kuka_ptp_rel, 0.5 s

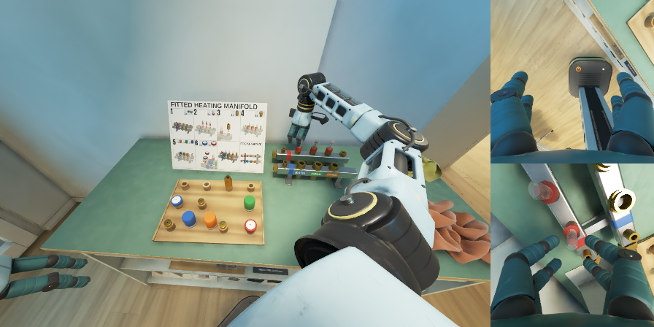R joints 36 84 -25 75 -98 100 63, 402 -602 143, -1 0 -100, -24 97 1, 32, tips 19 -24 131, 19 24 131, -19 24 131, -19 -24 131. L joints 81 54 -61 126 -82 110 -18, 368 183 208, 0 0 -100, 0 -100 0, 112, tips 19 66 131, 19 -66 131, -19 -66 131, -19 66 131. Torso joints 606. Base. Head -41 44. Camera 115 -56 551, 54 -48 -69, -66 -75 0

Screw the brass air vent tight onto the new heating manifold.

R: PTP_REL {A1 4.22, A2 -5.44, A3 -0.17, A4 17.75, A5 0.65, A6 6.53, A7 -8.48}
R: GRIP(28.6)
R: SET_thumb({thumb_x -0.2, thumb_y -0.1, thumb_z 1.0})
R: SET_index({index_x 0.0, index_y 2.6, index_z 1.2})
R: SET_middle({middle_x 0.0, middle_y 1.3, middle_z 1.2})
R: SET_ring({ring_x 0.0, ring_y -1.4, ring_z 1.2})
L: PTP_REL {A1 0.01, A2 -0.05, A3 -0.02, A4 -0.04, A5 -0.01, A6 0.02, A7 0.01}
